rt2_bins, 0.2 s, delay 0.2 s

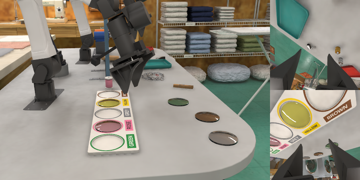R 341 -343 57, 40 -17 -90, 34 94 -2, 75. L 343 305 127, 44 -5 -90, -49 83 -29, 75. Camera 393 -1111 303, -4 95 -32, 100 4 -1

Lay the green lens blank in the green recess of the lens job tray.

0 162 133 125 131 134 147 1 128 128 128 128 128 128 0
